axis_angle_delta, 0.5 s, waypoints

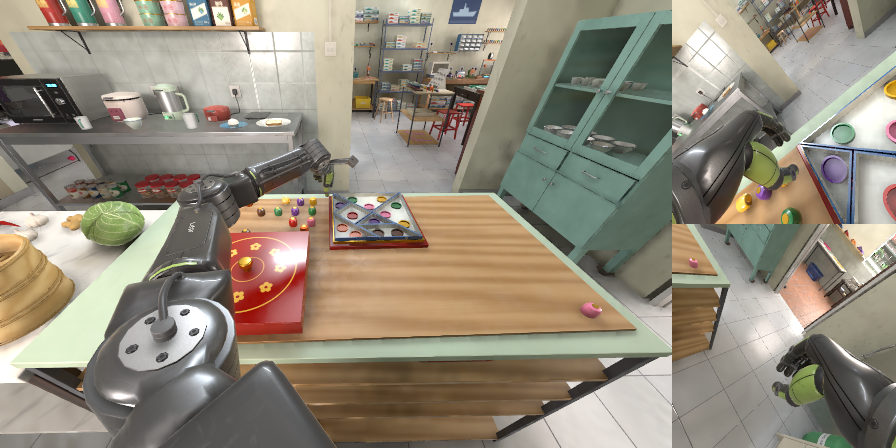R 289 -445 229, 0 0 -100, 97 -25 0, 15, tips 15 32 125, 21 62 125, 4 62 125, -12 62 122, -27 64 109. L 578 610 77, 13 12 -98, -75 -64 -18, 37, tips 15 -21 124, 24 -73 125, 7 -73 125, -10 -40 66, -21 -39 60. Base. Head 46 37. Camera 81 62 477, 56 57 -60, 71 -70 0

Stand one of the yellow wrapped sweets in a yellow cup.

right position: -0.1 0.0 0.0; gripper: 1.5; index: 0.0 0.1 0.0; middle: 0.0 -0.1 0.0; ring: 0.0 0.0 0.0; little: 0.0 0.0 0.0
left position: -13.0 12.2 -1.0; rotation: -0.42 0.40 0.82 17.1; gripper: 3.7; thumb: 0.0 0.0 0.0; index: 0.0 0.0 0.0; middle: 0.0 0.0 0.0; ring: 0.0 0.0 -0.1; little: 0.1 0.1 -0.1
base: 0.0 0.0 0.0
